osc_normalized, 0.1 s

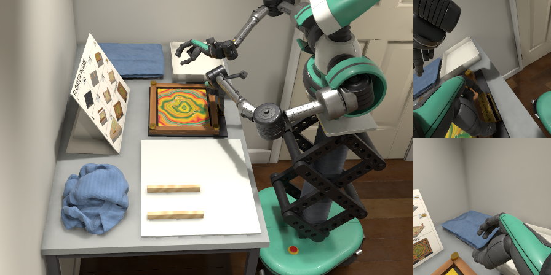R 549 -363 151, 74 0 -67, 28 -91 31, 31, tips 15 24 124, 24 70 125, 6 70 125, -10 40 66, -21 39 59. L 402 -178 60, -15 2 -99, 4 100 1, 45, tips 16 -4 125, 15 -84 125, 6 -45 63, -10 -43 56, -22 -42 51. Base. Camera 775 1551 1300, -14 -76 -63, -99 13 7

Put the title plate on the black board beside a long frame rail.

[0.000, 0.000, 0.000, 0.000, 0.000, 0.000, 0.34, 0.000, 0.000, 0.000, 0.000, 0.000, 0.000, 0.000, 0.000, 0.000, 0.000, 0.000, 0.000, 0.000, 0.000, 0.000, -0.004, -0.015, -0.030, 0.005, 0.002, -0.005, 0.38, 0.000, 0.000, 0.000, 0.000, 0.000, 0.000, 0.000, 0.000, 0.000, 0.000, 0.000, 0.000, 0.000, 0.000, 0.000, 0.000, 0.000, 0.000]
